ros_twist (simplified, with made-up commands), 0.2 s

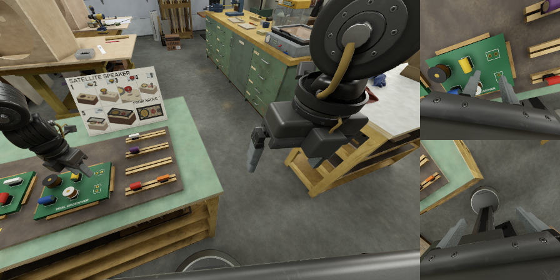R 277 -153 344, 0 0 -100, 0 -100 0, 110. L 443 422 100, 1 0 -100, -27 -96 0, 42. Base. Camera 128 -6 585, 66 -5 -75, -8 -100 0

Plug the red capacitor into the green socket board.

right_twist: {linear: {x: 0.000, y: 0.000, z: 0.000}, angular: {x: 0.00, y: 0.00, z: 0.00}}
right_gripper: {position: 0.110}
left_twist: {linear: {x: -0.026, y: -0.123, z: 0.000}, angular: {x: -0.03, y: 0.00, z: -0.70}}
left_gripper: {position: 0.042}
cmd_vel: {linear: {x: 0.000, y: 0.000}, angular: {z: 0.00}}
